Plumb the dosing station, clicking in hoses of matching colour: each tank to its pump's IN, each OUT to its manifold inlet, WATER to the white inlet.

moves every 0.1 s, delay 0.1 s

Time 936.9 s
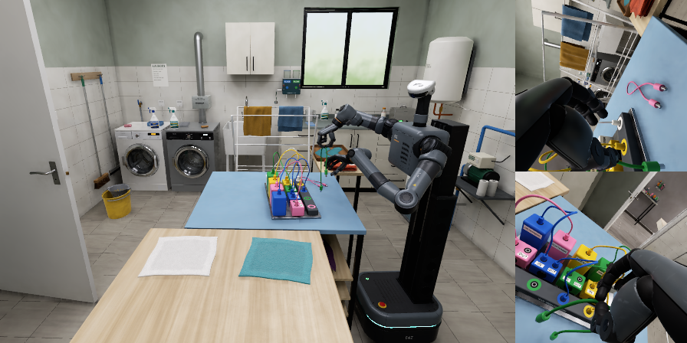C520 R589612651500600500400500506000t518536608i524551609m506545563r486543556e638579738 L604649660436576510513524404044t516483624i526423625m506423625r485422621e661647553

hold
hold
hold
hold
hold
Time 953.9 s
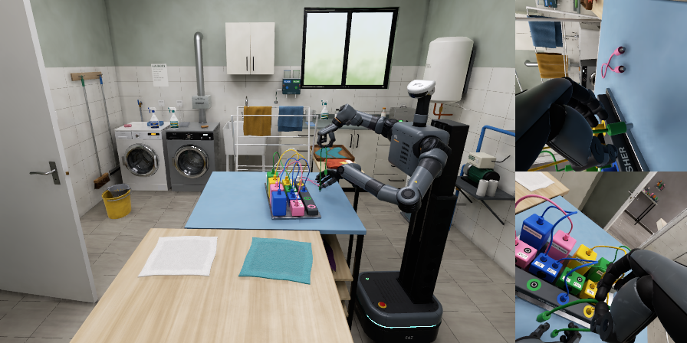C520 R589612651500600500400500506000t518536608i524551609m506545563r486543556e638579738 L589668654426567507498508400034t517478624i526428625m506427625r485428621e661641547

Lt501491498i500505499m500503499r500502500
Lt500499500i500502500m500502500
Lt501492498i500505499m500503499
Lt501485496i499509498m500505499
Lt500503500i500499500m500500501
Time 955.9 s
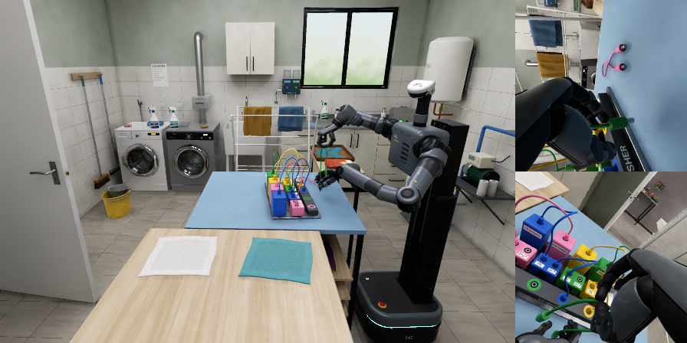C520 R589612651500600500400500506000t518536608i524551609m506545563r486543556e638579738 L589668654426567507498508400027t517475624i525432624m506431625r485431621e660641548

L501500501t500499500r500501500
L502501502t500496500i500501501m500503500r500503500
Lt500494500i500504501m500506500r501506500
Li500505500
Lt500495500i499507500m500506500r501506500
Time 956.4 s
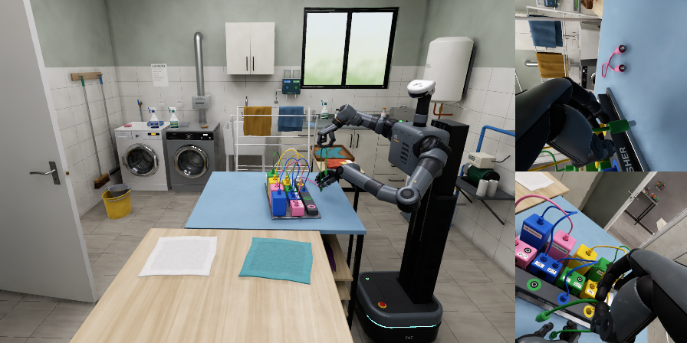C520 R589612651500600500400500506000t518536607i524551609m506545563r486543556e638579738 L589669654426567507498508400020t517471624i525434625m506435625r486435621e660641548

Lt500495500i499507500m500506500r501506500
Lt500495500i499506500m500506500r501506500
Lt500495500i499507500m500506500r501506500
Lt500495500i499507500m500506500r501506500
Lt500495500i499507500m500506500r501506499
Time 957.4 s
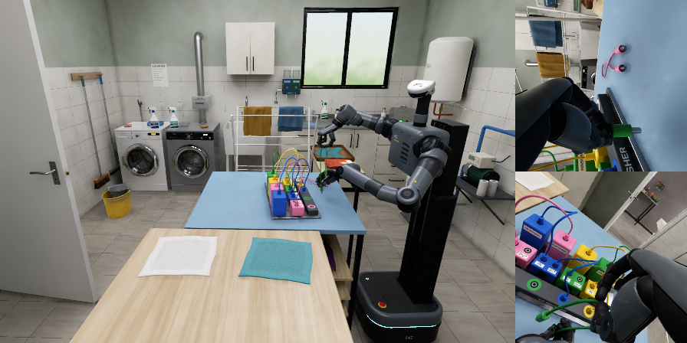C520 R589612651500600500400500506000t518536607i524551609m506545563r486543556e638579738 L589669654426567507498508400000t516460625i524447626m506451625r487452621e660641548

Lt501488496i499510497
hold
hold
hold
R500496499t502515492i499486490 L500495500
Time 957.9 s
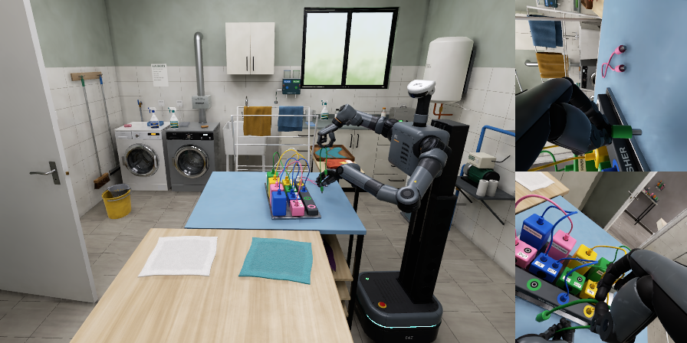C520 R589612651500600500400500506000t518536607i524551609m506545563r486543556e638579738 L589669654426567507498508400000t516460624i524449625m506452625r487452621e660641548

R498491498500499501500t501514493i499487491 L498488500501500500500
R494484495500498502500 L492478499504500499500
R489480493500497502500t501513493 L486472499507500498500
R482480493500496503500t501513494i499488492 L478471499510500497500e489487499
R475483493500496503500e496493490 L471474498511500497500
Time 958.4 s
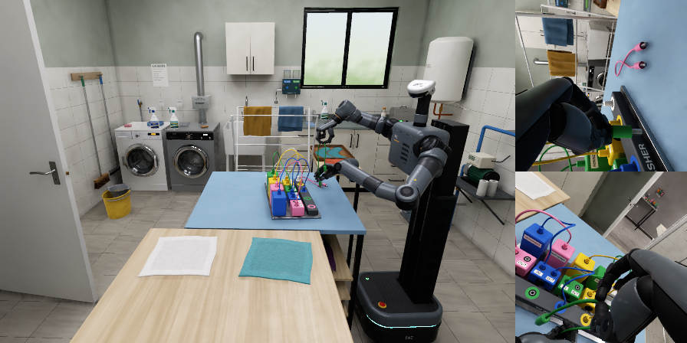C520 R585605648497600500400497503000t518536608i524551609m506545563r486543556e637577736 L585659654428568512498516401000t516460624i524449625m506452625r487452621e658639548

R468490492500496503500 L464480498510500497500
R463497492500496504500 L459487499507499498500t501488496
R460504493500496504500t501512494 L456492500504499499500t502486495i499510496m500504497
R457506494500496504500 L454496500502500500500t502484494i499511496m500505497
R457505497500496504500 L455500500t502482493i499512495
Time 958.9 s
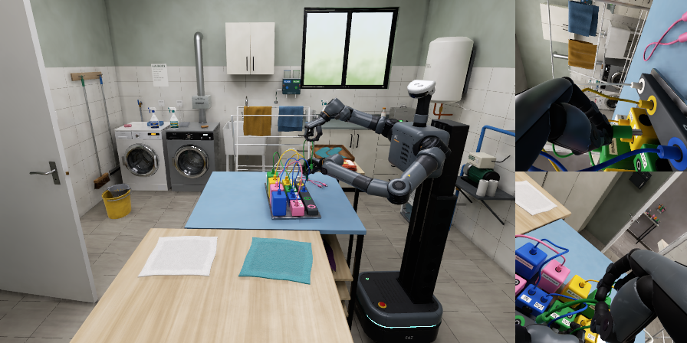C520 R566602644491600500400491495000t518536608i524551609m506545563r486543556e633577728 L564651654431569521499528404000t517459624i524450625m506452625r487452621e650634552

R459504499500496504500e493505487 L459502500t502480492i499513495m500505497
R465505500500496504500e495504490 L466505500t503478491i499514494m500506497
R473507501500497504500e496505493 L473507500
R483509501500498503500 L483508499
R491508501 L492508500500499500500
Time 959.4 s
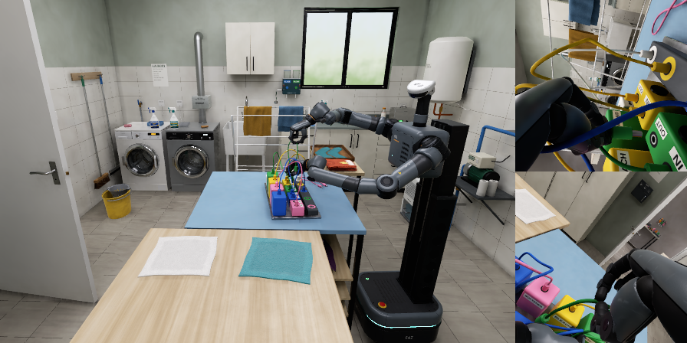C520 R547606643486599500402486489000t518536608i524551609m506545563r486543556e630580721 L544653654431569522499529404000t516459624i524451624m506454624r487452621e643634566

R497504500 L497505500t502481493i499511495m500503498
Lt502487496i499508497m500501499
Lt501489496i499507497
Lm500502499
hold
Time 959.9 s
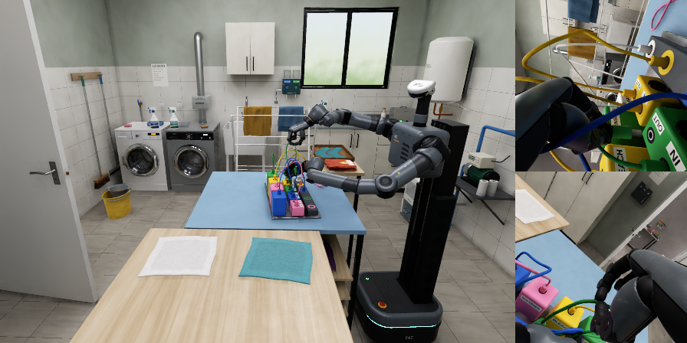C520 R546607643485599500402485488000t518536608i524551609m506545563r486543556e629581721 L543655654431569521499529404000t516458624i524450625m506453624r487452621e643634569

hold
hold
hold
hold
hold
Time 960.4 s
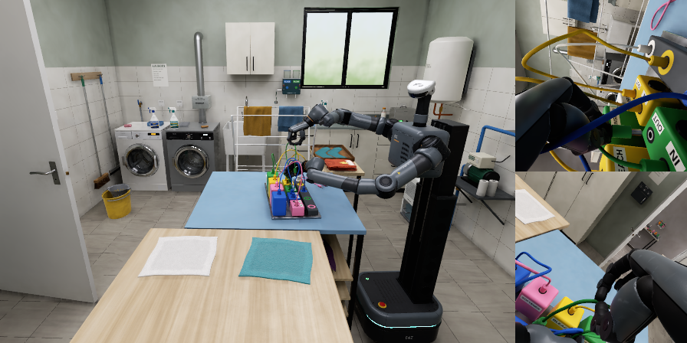C520 R546607643485599500402485488000t518536608i524551609m506545563r486543556e629581721 L543655654431569521499529404000t516458624i524450625m506453624r487452621e643634569

hold
hold
hold
hold
hold
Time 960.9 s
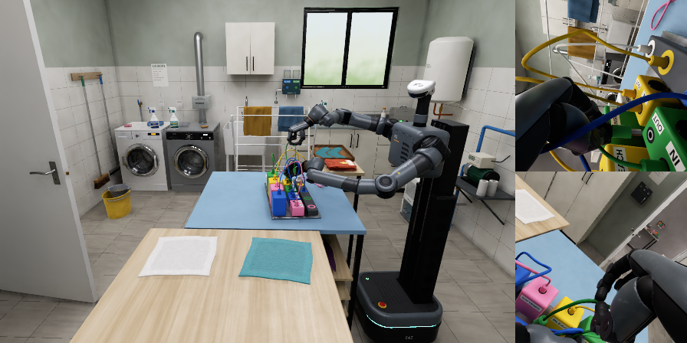C520 R546607643485599500402485488000t518536608i524551609m506545563r486543556e629581721 L543655654431569521499529404000t516458624i524450625m506453624r487452621e643634569

hold
hold
hold
L499503501
L497506502
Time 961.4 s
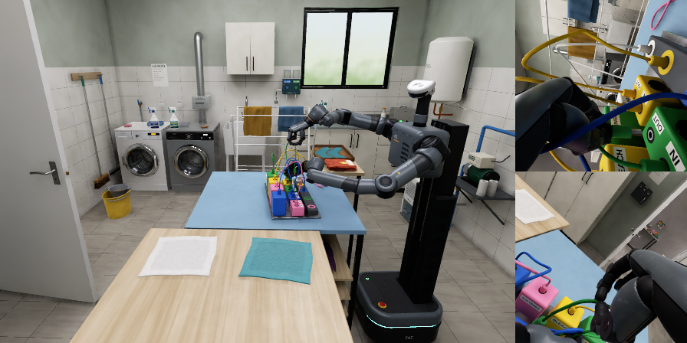C520 R546607643485599500402485488000t518536608i524551609m506545563r486543556e629581721 L543655654431569521499529404000t516458624i524450625m506453624r487452621e643634569

L496507502
L497506502
L498505502
L499504501
L500504499
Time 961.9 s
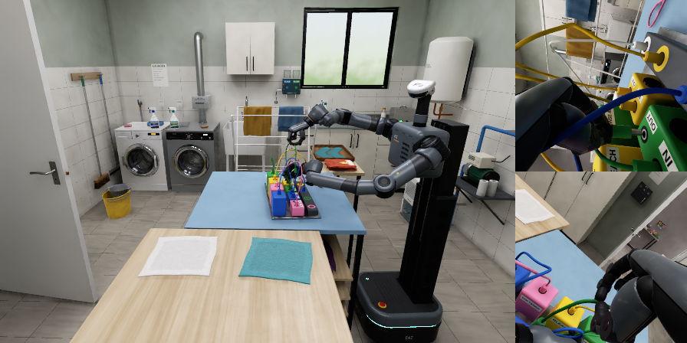C520 R545607643485599500402485488000t518536608i524551609m506545563r486543556e629581721 L542658655431569522499529404000t516458624i524450625m506453624r487452621e643636571

L501505499
L503506498
L505505497
L504504497t502488496i499509497
Lt502486495i499510496m500504498
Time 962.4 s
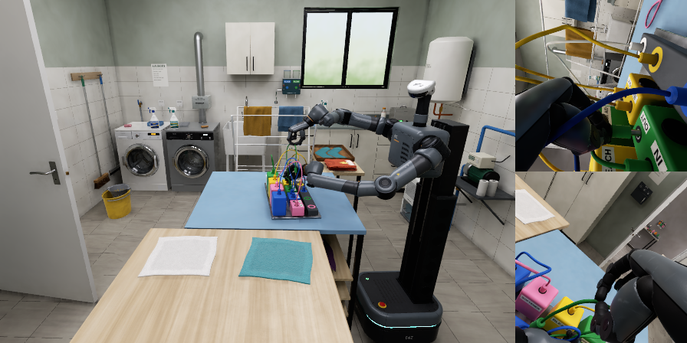C520 R546607643485599500402485488000t518536608i524551609m506545563r486543556e629581721 L543660654430568522499529404000t516458623i524449625m506453624r487451622e644637571

Lt502484494i499511495
Lt502482493i499512495m500505498
Lt503481492i499514494m500505497
Lt503480492
hold
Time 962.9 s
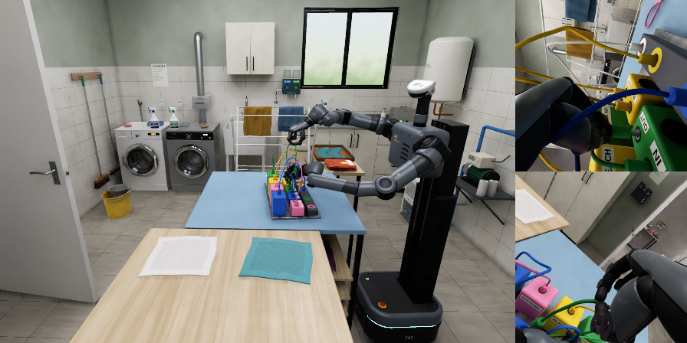C520 R546607643485599500402485488000t518536608i524551609m506545563r486543556e629581721 L543660654430568522499529404000t516458623i524449625m506453624r487451622e644637570

hold
hold
hold
hold
hold
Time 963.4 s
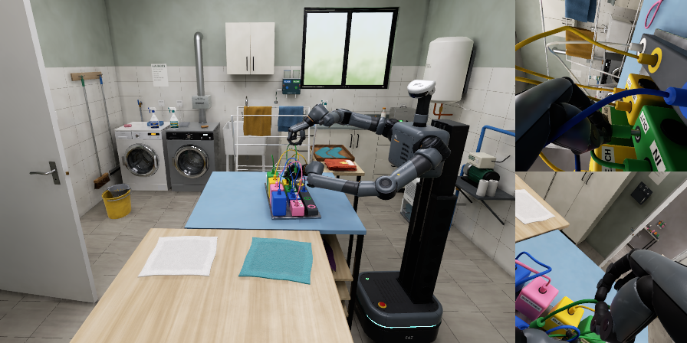C520 R546607643485599500402485488000t518536608i524551609m506545563r486543556e629581721 L543660654430568522499529404000t517457623i524449625m506453624r487451622e644637570

hold
hold
L500508498t503477490i499516493m500506497
L500513496t504475488i499518492m500507496
L500517496499500499500
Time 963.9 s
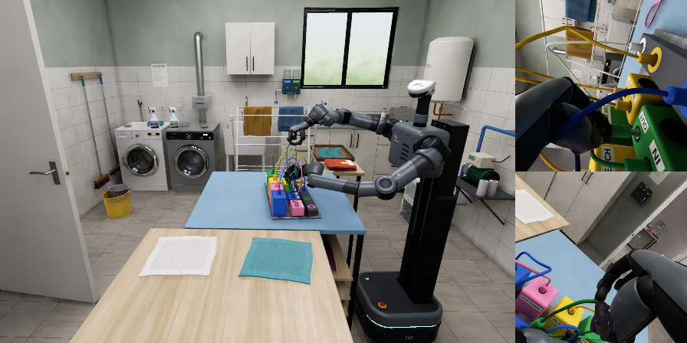C520 R546607643485599500402485488000t518536608i524551609m506545563r486543556e629581721 L543660654430568522499530405000t516457623i524449625m506453624r487451622e644637570

L499519496498500498500
L499522497
L499525498498501498500
L500527497498501497500
L501528496
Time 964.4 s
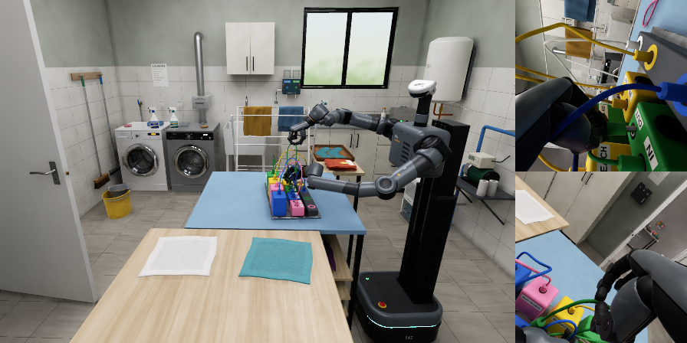C520 R546607644484599500402485488000t518536608i524551609m506545563r486543556e629581721 L542662654430568522499530404000t516454622i524447626m506451625r487451622e644638572

L500528496
L500528496
Lt504478490r500505497
Lt504480491i499518492m500508496
L501503499499500500500t504478490i498519492
